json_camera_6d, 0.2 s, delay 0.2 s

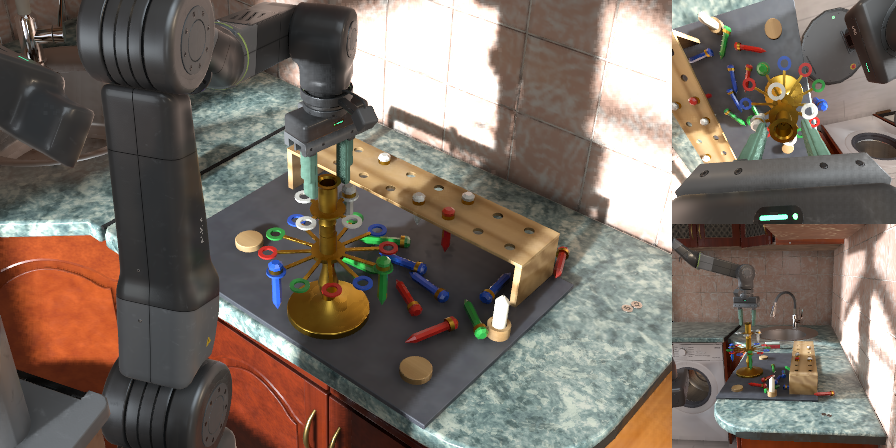R -12 -60 1314, 0 80 60, -77 38 -51, 48. Base. Camera 996, 0 -80 -60
{"arm": {"position": [-0.012, -0.060, 1.314], "rotation": [0.639, 0.462, -0.615, -0.770, 0.383, -0.511], "gripper": 0.048}, "base": [0.000, 0.000, 0.000]}

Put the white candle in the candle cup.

{"arm": {"position": [0.027, -0.074, 1.294], "rotation": [0.625, 0.469, -0.623, -0.780, 0.376, -0.499], "gripper": 0.037}, "base": [0.000, 0.000, 0.000]}
